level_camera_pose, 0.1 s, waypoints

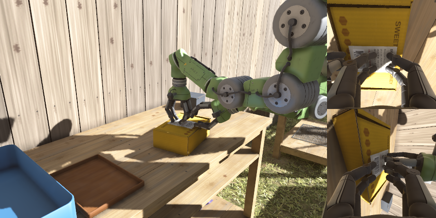R 137 366 963, -75 49 45, -42 -87 25, 20, tips 18 -18 147, 18 18 146, -18 18 146, -18 -22 147. L 65 384 1008, 0 100 0, -86 0 52, 21, tips 18 18 146, 18 -18 146, -18 -18 146, -18 18 147. Base. Camera 480, 0 32 95, 100 0 0
R534591491425549545458413525020t500500500i500500500m500500500r500500500 L516596502500600500414500552021t500500500i500500500m500500500r500500500 B500500500

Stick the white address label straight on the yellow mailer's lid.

R535592490425548545459412525020m500499500r500504500 L516598502499600501414499551022t501500500i500498501m500498501 B500501500
